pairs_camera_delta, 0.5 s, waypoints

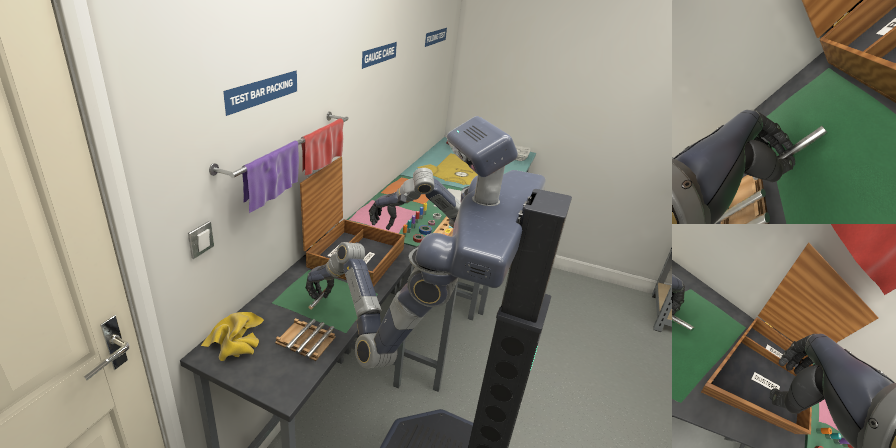R 165 -1 1690, -11 85 52, -86 -34 38, 39, tips 15 20 124, 21 74 125, 4 74 125, -13 74 122, -27 76 110. L -48 236 1591, -1 88 48, 86 25 -44, 9, tips 15 -34 124, 22 -57 126, 4 -58 125, -13 -57 121, -27 -54 109. Base. Camera 1831, 1 -88 -48

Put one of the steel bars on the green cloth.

R: position x=+0 y=+0 z=+0 grip=-1 thumb thumb_x=+0 thumb_y=+0 thumb_z=+0 index index_x=+0 index_y=+0 index_z=+0 middle middle_x=+0 middle_y=+0 middle_z=+0 ring ring_x=+0 ring_y=-1 ring_z=+0 little little_x=+0 little_y=+0 little_z=+0 | L: position x=+29 y=+7 z=+54 rotation rx=+0.2 ry=+0.1 rz=+0.0 grip=-9 thumb thumb_x=+1 thumb_y=-16 thumb_z=-6 index index_x=-1 index_y=+11 index_z=-4 middle middle_x=+0 middle_y=+5 middle_z=-3 ring ring_x=+0 ring_y=+2 ring_z=-1 little little_x=+0 little_y=-1 little_z=+0 | base forward=+0 left=+0 turn_left=+0.0
